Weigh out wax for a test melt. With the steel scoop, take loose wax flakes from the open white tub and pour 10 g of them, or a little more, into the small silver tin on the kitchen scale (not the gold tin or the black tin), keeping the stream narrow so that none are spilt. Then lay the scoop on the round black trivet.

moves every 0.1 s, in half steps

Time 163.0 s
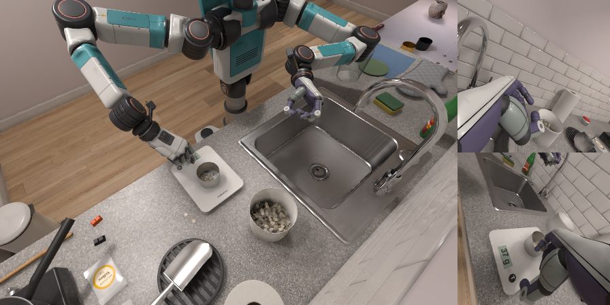C555 R458662357500600500596500472041t515506618i515589620m506536587r491531579l482532570e392583422 L545626363443537427426516566002t517468604i518437604m507464586r491469579l482468570e621628458

R498504507500506500500t499489503i500509500
R498504507500506500500t500489501i500511497
R495504507500508500500t501490500i500510497
R495504507500508500500t500493500
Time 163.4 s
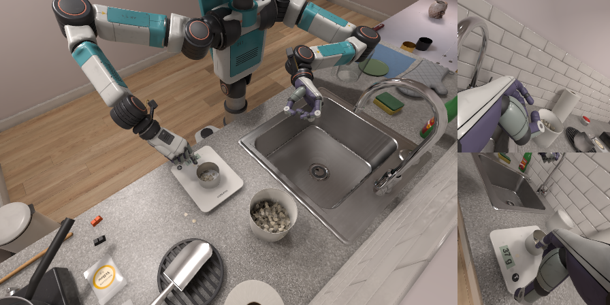C555 R458663358500600500594500467060t515493622i515601619m506536587r491531579l482532570e392582424 L545626363443537427426516566002t517468604i518437604m507464586r491469579l482468570e621628458

R495504509500508500500
R496504508500508500500
R496504508500508500500
R496504508500508500500
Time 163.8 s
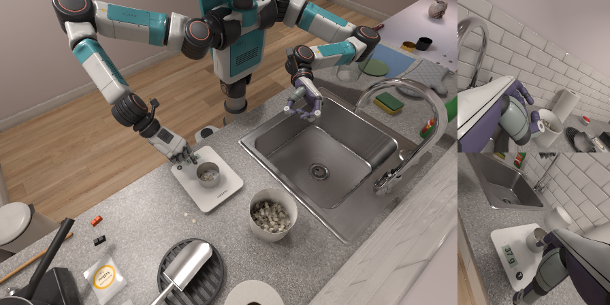C555 R457665360500600500592500461065t515490622i515603619m506536587r491531579l482532570e392580425 L545626363443537427426516566002t517468604i518437604m507464586r491469579l482468570e621628458

R496504508500506500500
R497504505500504500500
R498502504500504500500
hold
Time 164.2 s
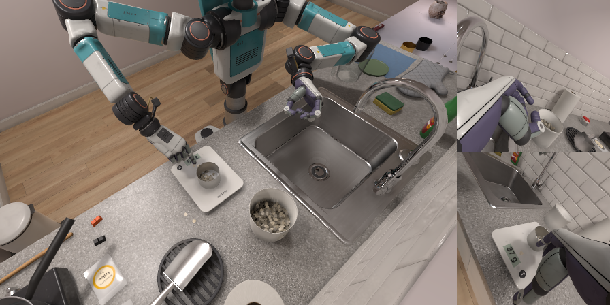C555 R456665361500600500590500457065t515490622i515603619m506536587r491531579l482532570e392578427 L545626363443537427426516566002t517468604i518437604m507464586r491469579l482468570e621628458

R503500500
R505500496
R508498494
R509496495
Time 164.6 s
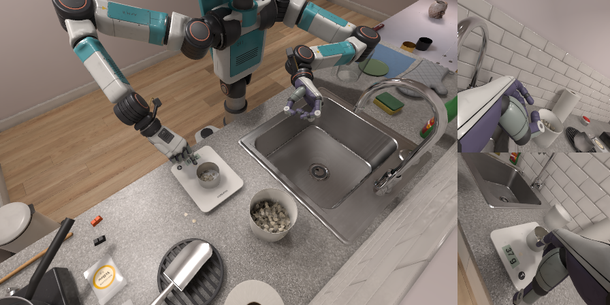C555 R457665360500600500590500457065t515490622i515603619m506536587r491531579l482532570e393578425 L545626363443537427426516566002t517468604i518437604m507464586r491469579l482468570e621628458

R509496495
R509494495
R508494494
R506496495
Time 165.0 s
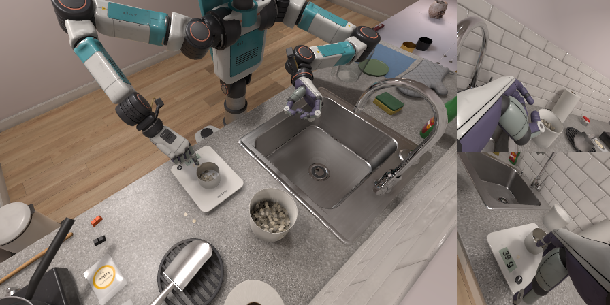C555 R459664359500600500590500457065t515490622i515603619m506536587r491531579l482532570e393578423 L545625363443537427426516566002t517468604i518437604m507464586r491469579l482468570e621628458

R508498494
R509498495
R509496495
R509492495
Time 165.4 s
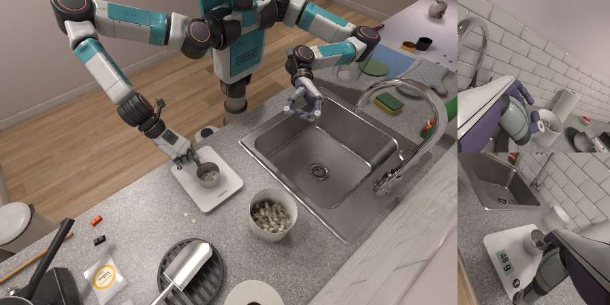C555 R461664358500600500590500457065t515490622i515603619m506536587r491531579l482532570e394577421 L545626363443537427426516566002t517468604i518437604m507464586r491469579l482468570e621628458

R506486495
R503480497
R500470500
R497466503
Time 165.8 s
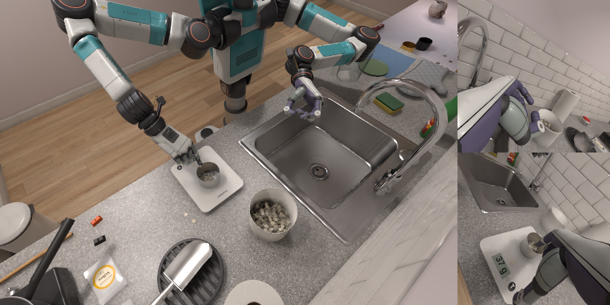C555 R462661357500600500590500457065t515490622i515603619m506536587r491531579l482532570e394576422 L545626363443537427426516566002t517468604i518437604m507464586r491469579l482468570e621628458

R497478503
hold
hold
hold
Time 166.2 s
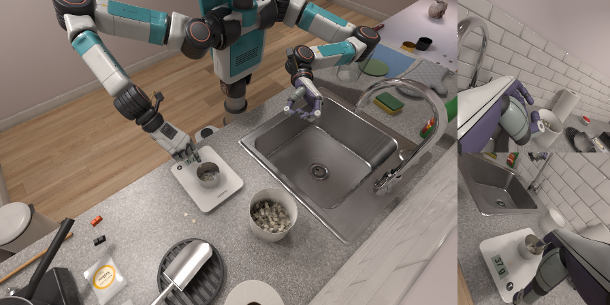C555 R462657357500600500590500457065t515490622i515603619m506536587r491531579l482532570e394576424 L545626363442537427426516566002t517468604i518437604m507464586r491469579l482468570e621628458

R501498502
R497504503
R491516508
R485526510
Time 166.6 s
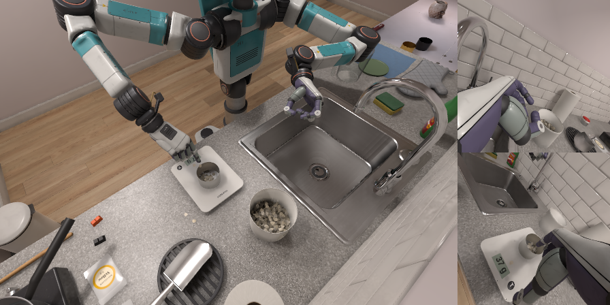C555 R461659358500600500590500457065t515490622i515603619m506536587r491531579l482532570e393576424 L545626363442537427426516566002t517468604i518437604m507464586r491469579l482468570e621628458

R486530512
R491528508
R497522503
R503512497
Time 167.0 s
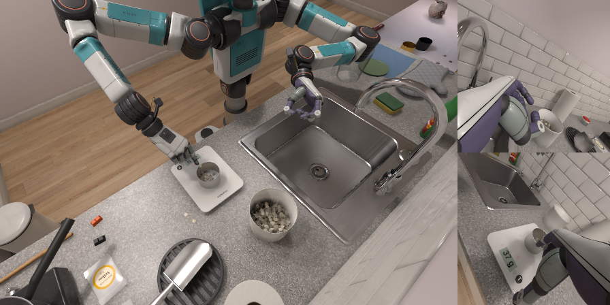C555 R459665359500600500590500457065t515490622i515603619m506536587r491531579l482532570e393578424 L545625363442537427426516566002t517468604i518437604m507464586r491469579l482468570e621628458

R506506495
R506502495
R509500495
R509500495
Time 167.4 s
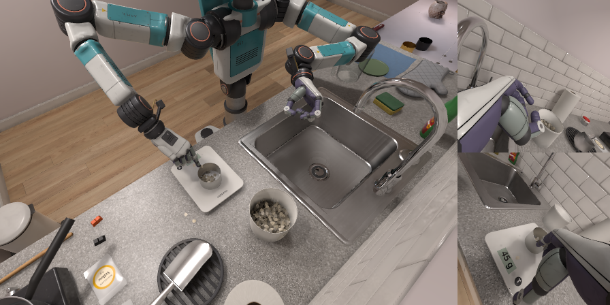C555 R460666358500600500590500457065t515490622i515603619m506536587r491531579l482532570e393578422 L545625363443537427426516566002t517468604i518437604m507464586r491469579l482468570e621628458

R509502495
R508502494
R506504495e507494484
R506502495e507492486
